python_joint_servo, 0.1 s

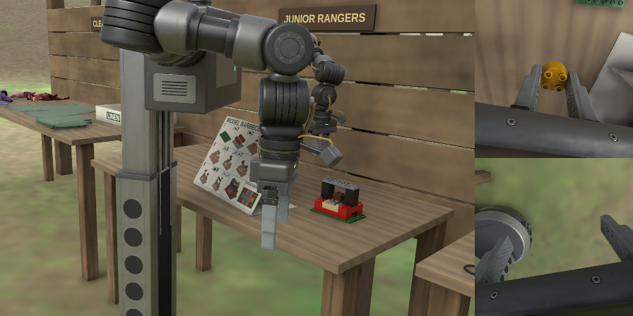R joints 116 79 -125 97 -80 4 108, 396 -595 252, 0 0 -100, 0 -100 0, 110. L joints 92 61 -115 125 -70 -13 -70, 381 385 174, 0 0 -100, -66 -75 0, 30. Torso joints 804. Base. Camera 516 -1319 541, -25 94 -23, 97 26 3
right.servo_j([2.017, 1.374, -2.174, 1.698, -1.399, 0.064, 1.878])
right.gripper.move(0.110)
left.servo_j([1.603, 1.063, -2.012, 2.176, -1.217, -0.219, -1.220])
left.gripper.move(0.030)
torso.move(0.804)
base.move(0.000, 0.000, 0.000)

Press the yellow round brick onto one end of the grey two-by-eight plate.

right.servo_j([2.017, 1.374, -2.174, 1.696, -1.398, 0.065, 1.877])
left.servo_j([1.585, 0.890, -1.973, 2.104, -1.227, -0.188, -1.068])
left.gripper.move(0.000)
